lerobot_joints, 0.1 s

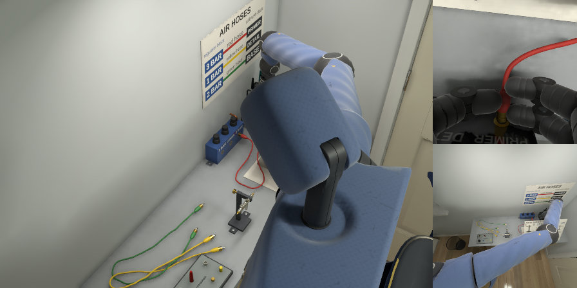R joints 36 73 -50 39 -70 2 -34, 507 -1054 37, 4 0 -100, 9 100 1, 3, tips 0 -15 158, 15 9 161, -15 12 160. Torso joints 871. Base. Camera -26 471 1391, 32 -66 -68, -90 -43 -1
{"j1.pos": 36.4, "j2.pos": 72.8, "j3.pos": -49.6, "j4.pos": 39.1, "j5.pos": -70.0, "j6.pos": 1.5, "j7.pos": -33.8, "grip.pos": 2, "thumb_x.pos": 0.0, "thumb_y.pos": -14.5, "thumb_z.pos": 157.7, "index_x.pos": 15.2, "index_y.pos": 9.1, "index_z.pos": 160.7, "middle_x.pos": -15.2, "middle_y.pos": 12.4, "middle_z.pos": 160.3, "t1.pos": 870.5, "forward.pos": 0.0, "left.pos": 0.0, "turn_left.pos": 0.0}

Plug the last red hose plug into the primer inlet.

{"j1.pos": 39.1, "j2.pos": 71.3, "j3.pos": -50.5, "j4.pos": 36.1, "j5.pos": -70.6, "j6.pos": 0.6, "j7.pos": -35.6, "grip.pos": 0, "thumb_x.pos": 0.0, "thumb_y.pos": 2.8, "thumb_z.pos": 146.5, "index_x.pos": 15.2, "index_y.pos": -7.8, "index_z.pos": 150.4, "middle_x.pos": -15.2, "middle_y.pos": -3.0, "middle_z.pos": 151.6, "t1.pos": 870.5, "forward.pos": 0.0, "left.pos": 0.0, "turn_left.pos": 0.0}
